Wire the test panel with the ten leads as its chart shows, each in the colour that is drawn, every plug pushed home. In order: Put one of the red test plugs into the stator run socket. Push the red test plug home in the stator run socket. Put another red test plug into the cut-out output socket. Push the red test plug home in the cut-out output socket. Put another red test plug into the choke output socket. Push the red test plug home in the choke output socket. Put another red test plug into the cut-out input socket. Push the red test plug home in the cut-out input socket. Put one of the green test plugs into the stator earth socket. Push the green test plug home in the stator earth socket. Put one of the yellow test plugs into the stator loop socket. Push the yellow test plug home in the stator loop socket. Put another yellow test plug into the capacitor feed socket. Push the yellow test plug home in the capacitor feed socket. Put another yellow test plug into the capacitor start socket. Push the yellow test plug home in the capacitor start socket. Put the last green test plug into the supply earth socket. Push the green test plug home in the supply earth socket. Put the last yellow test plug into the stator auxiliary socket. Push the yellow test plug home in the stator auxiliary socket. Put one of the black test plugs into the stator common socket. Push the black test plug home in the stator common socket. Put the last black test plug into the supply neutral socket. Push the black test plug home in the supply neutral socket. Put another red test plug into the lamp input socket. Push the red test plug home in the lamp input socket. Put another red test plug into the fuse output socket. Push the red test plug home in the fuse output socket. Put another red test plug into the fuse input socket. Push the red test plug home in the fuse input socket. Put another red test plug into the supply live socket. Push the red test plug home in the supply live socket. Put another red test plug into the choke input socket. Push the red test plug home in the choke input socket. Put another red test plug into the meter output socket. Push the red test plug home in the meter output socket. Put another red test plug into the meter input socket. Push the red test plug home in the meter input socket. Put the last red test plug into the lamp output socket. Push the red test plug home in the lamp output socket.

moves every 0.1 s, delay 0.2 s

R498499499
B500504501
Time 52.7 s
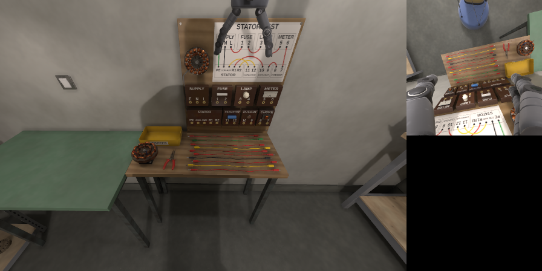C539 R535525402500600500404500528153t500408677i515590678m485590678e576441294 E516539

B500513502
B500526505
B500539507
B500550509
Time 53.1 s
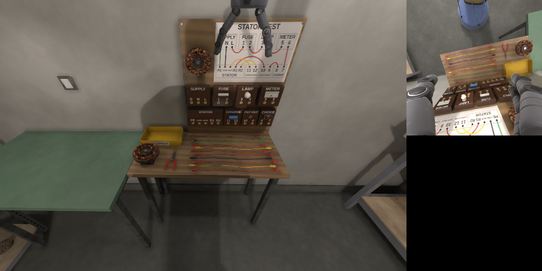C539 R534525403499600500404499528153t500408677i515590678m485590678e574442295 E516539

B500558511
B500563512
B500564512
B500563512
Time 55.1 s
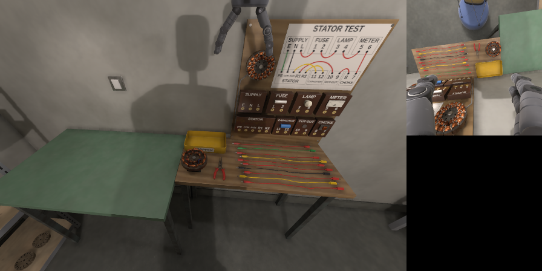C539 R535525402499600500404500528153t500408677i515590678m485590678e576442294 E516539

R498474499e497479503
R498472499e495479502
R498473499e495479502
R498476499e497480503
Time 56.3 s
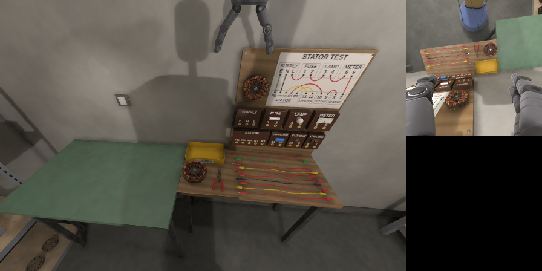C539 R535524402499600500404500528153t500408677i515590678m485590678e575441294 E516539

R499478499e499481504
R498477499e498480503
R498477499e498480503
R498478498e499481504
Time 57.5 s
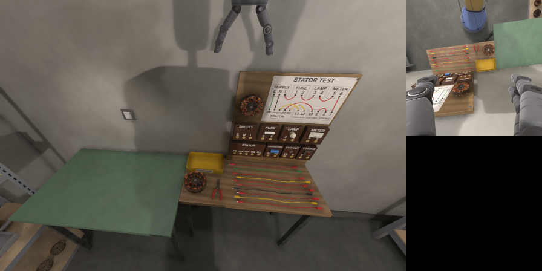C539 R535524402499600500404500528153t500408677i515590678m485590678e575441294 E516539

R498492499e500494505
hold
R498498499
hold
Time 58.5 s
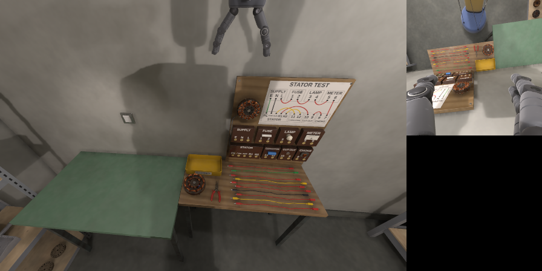C540 R526525404499600500403500523153t500408677i515590678m485590678e573441298 E513540

E388520
E398518
E427513
hold
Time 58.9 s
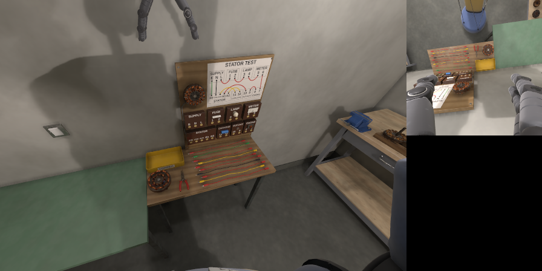C544 R459524402500600499401500485153t500408677i515590678m485590678e542440321 E492543

hold
hold
hold
hold
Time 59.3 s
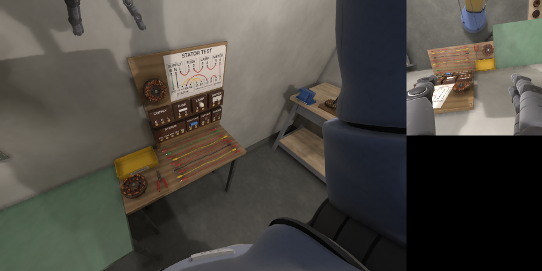C546 R427523391500600499406500466153t500408677i515590678m485590678e523439328 E480545

hold
Rm500498500
Rm500497500
Rm500479506
Rm500478506
Rm500478505
Rm500478503
Rm500478502
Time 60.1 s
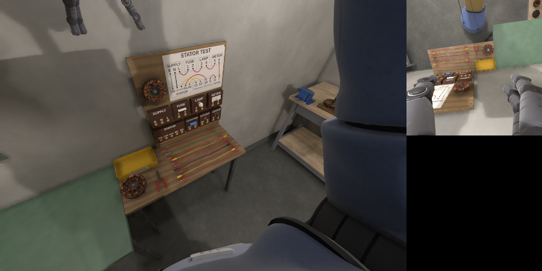C546 R427523391500600499406500466152t500408677i515590678m485574683e523439328 E480545

Rm500478501
Rm500478499
Rm500478498
Rm500479497
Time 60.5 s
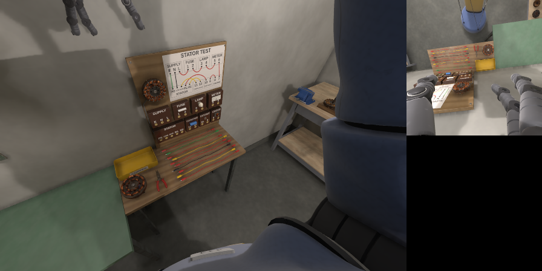C546 R427523391500600499406500466137t500408677i515590678m485545686e523439328 E480545

Rm500479495
Rm500479494
Rm500480493
Rm500481492
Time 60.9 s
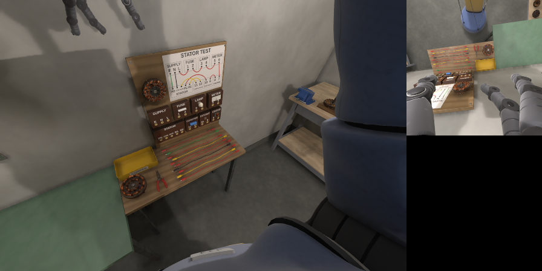C546 R427523391500600499406500466124t500408677i515590678m485518682e523439328 E480545

R499498497m500481491
R498498496m500482490
R497498495m500486490
Rm500491492
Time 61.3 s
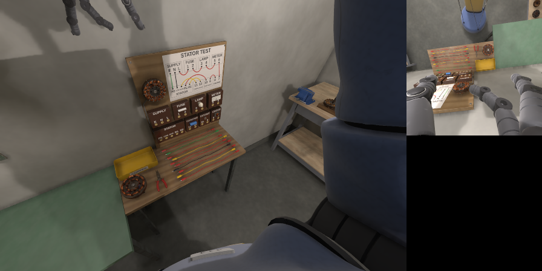C546 R427523391500600499406500466114t500408677i515590678m485497673e523439328 E480545

Rm500494493
Rm500495493
Rt500502500i500499499m500496494
Rt500506501i500494501m500497494
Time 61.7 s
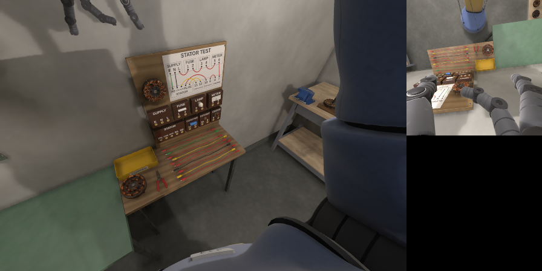C546 R426523390500600499406500466107t500408676i515590678m485483662e523439327 E480545

Rt500512503i500478506m500497494
R499499498t500514504i500478506m500497494
Rt500515503i500478505m500498494
Rt500512501i500478503m500498494
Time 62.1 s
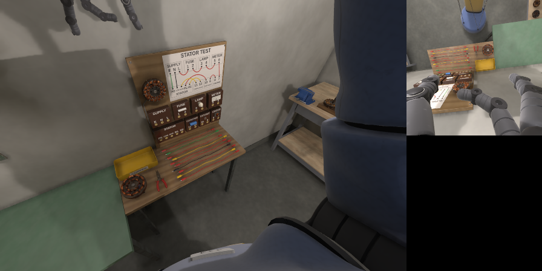C546 R426523390500600499406500466094t500414678i515582680m485478654e523439327 E480545

Rt500510500i500478502m500498494
Rt500510499i500478500m500499494
Rt500510499i500478499m500499494
Rt500509499i500478498m500499494
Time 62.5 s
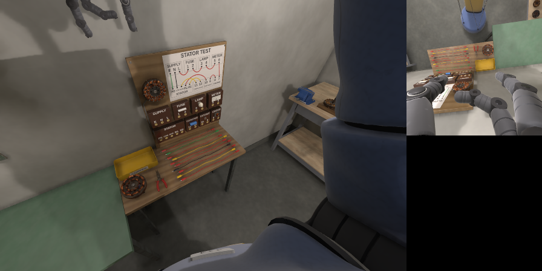C546 R426523390500600499406500466061t500431681i515554686m485475647e523439327 E480545

Rt500510498i500479496m500499493
Rt500511497i500479495m500499493
Rt500509498i500480494m500499494
Ri500484494m500500494
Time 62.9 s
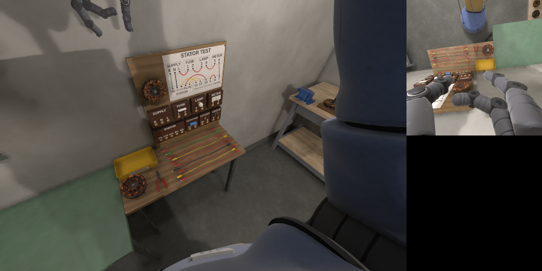C546 R426523390500600499406500466035t500443679i515527684m485474639e523439327 E480545

Rt500503499i500489494m500500494
R499501498t500504498i500493495m500500494
R500503499t500502498i500494495m500501494
R500506500500499500500t500502498i500494495m500501494
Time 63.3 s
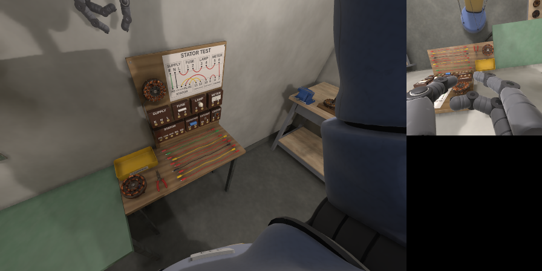C546 R426523390500600499406500466014t500453677i515505675m485473629e523439328 E480545

R499508501t500502498i500496496m500501494
R499511502500499500500t500503498m500501495
R499513503500499500500t500504498i500499499
R500515503500498500500t500504498
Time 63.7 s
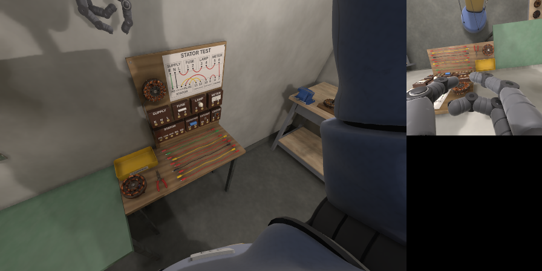C546 R426526392500600499406500465008t500457674i515498670m485474622e524441330 E480545

R500517504t500504498e504513519
R500520504500498501500t500504498e505516523
R500522505500498501500e505517522
R500523505500498501500e504517522
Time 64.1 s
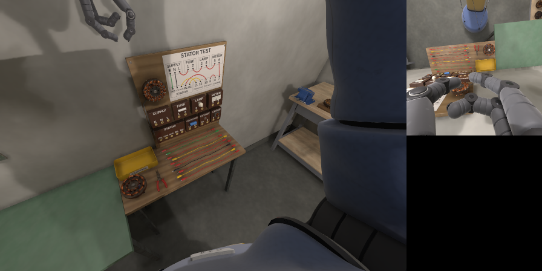C546 R427533394500600499407499463003t500462671i515498669m485475619e526445337 E480545

R500525504501498501500e505518523
R499527504501497501500e506520525
R499529505e507523526
R499530505500498502500e508524527
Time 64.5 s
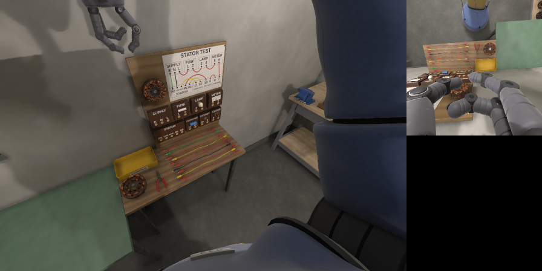C546 R427543396499600499408498460000t500463670i515498669m485475619e528450343 E480545

R500531505501497502500e510526527
R500531505501497503500e511528527
R500533503501498503500e511530527
R500533503501498503500e512532527
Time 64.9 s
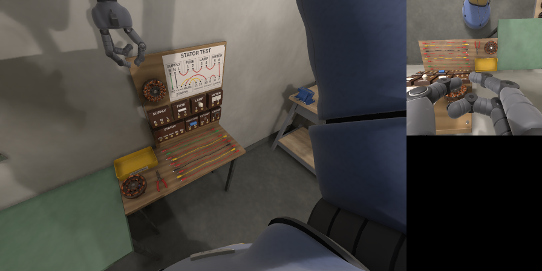C546 R427556399497600500410497457000t500464670i515498669m485475619e532459353 E480545

R499533503501497503500e513533527
R499533503501498504500e514534527
R499534503502498504500e516537527
R501534503502499505500e517538526
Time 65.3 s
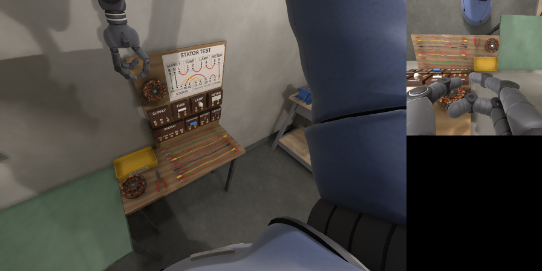C546 R427570402493600501412494454000t500464670i515498669m485475619e537471364 E480545

R501533502502499505500e518539524
R501532502502499505500e519541523
R502532502502500505500e519543522
R502531502503501506500e521542520
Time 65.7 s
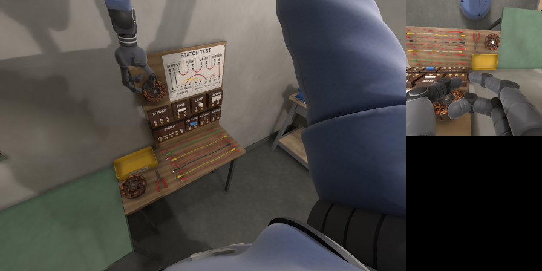C546 R427587404485599503413489452000t500464670i515498669m485475619e546490376 E480545

R502530502503501506500e522543518
R503529502503501506500e522545517
R504528502503501506500e523545515
R505527503503502507500e525545513
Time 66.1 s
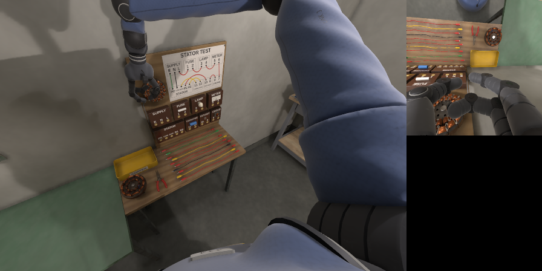C546 R428600405478597507414484452000t500464670i515498669m485475619e555507383 E480545

R506526502503503507500e525545511
R507524502504503506500e525545509
R509523503504504506500e525542506
R510522504504504506500e526541504
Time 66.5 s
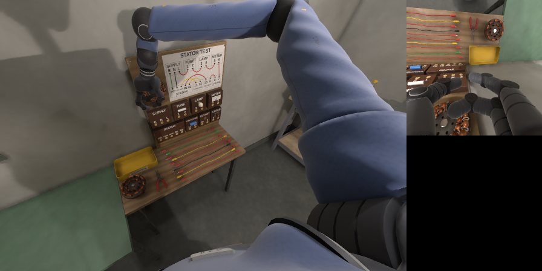C546 R430611407470595511414478454000t500464670i515498669m485475619e562520387 E480545

R511520504504504506500e526543503
R512518504504505506500e527543501
R513518504504506506500e526541499
R514517505505506505500e526537497
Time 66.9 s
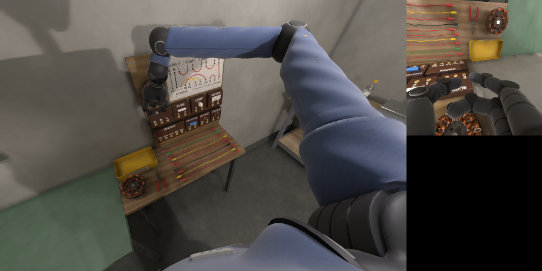C546 R434620409463591518414474457000t500464670i515498669m485475619e572537389 E480545

R516515505505506505500
R516514504505506505500
R518511505504506504500e527539493
R518512504504506504500e526543492
